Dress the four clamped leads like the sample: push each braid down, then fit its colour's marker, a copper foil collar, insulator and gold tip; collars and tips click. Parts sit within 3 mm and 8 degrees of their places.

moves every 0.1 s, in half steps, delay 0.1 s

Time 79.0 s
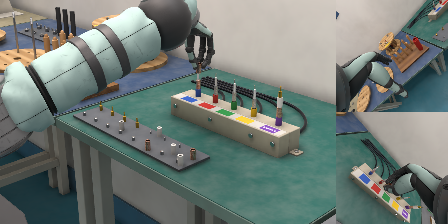C523 R518598560499600499576501566004t514531604i520546605m505548605e496552470 L371565608500600500425500434081t513510603i518411604m503410605e304571574

R533504519
R511502504
R500500498
hold
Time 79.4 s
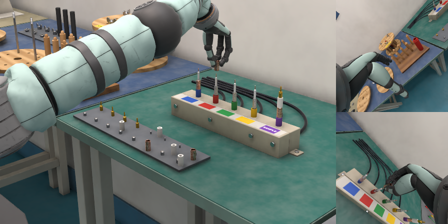C523 R527599566499600500576501566004t513531604i520546605m505548605e493557477 L371565609500600500425500434081t513510603i518411604m503410605e304571574

hold
hold
hold
hold
R497496495
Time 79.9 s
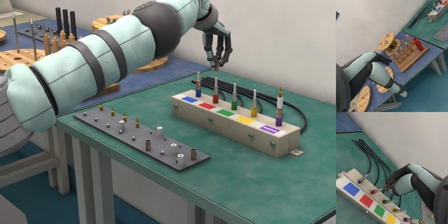C523 R527599566500600500576500565004t513531604i520546605m505548605e493557477 L371565608500600500425500434081t513510603i518411604m503410605e304571574

hold
R499498496
hold
R499500496
R499510494
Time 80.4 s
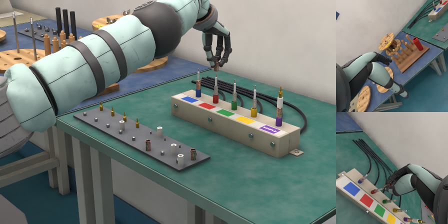C523 R526599566500600500576500565004t513531604i520546605m505548605e493557477 L371565608500600500425500434081t513510603i518411604m503410605e304571574

R500522492
R499528494
R499532496
R498540498
